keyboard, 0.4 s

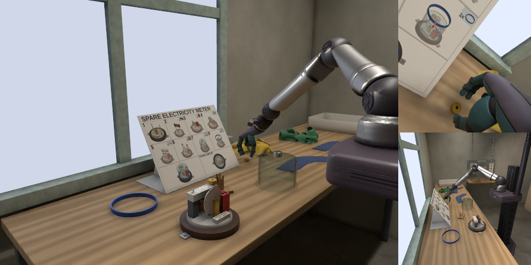R 214 397 1336, 0 100 0, -67 0 74, 39, tips 15 20 124, 23 74 126, 6 74 125, -10 40 66, -22 39 60. Base. Camera 439, 0 21 98, 100 2 0

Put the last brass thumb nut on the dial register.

> d1 f18 x36 thumb 0 12 0 index 0 -13 0 middle 0 -14 0
